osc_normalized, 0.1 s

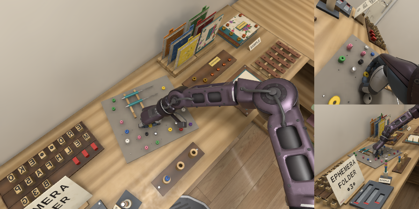R 514 -19 4, 1 3 -100, 15 99 3, 7, tips 14 25 91, 15 51 92, 5 37 63, -8 34 55, -18 33 50. Camera 269 70 737, 39 -18 -90, -37 -93 3

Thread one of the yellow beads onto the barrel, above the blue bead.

[0.000, 0.000, 0.000, 0.000, 0.000, 0.000, 0.81, 0.000, 0.000, 0.000, -0.002, -0.007, 0.000, 0.000, 0.000, 0.000, 0.000, 0.000, 0.000, 0.000, 0.000, 0.000]
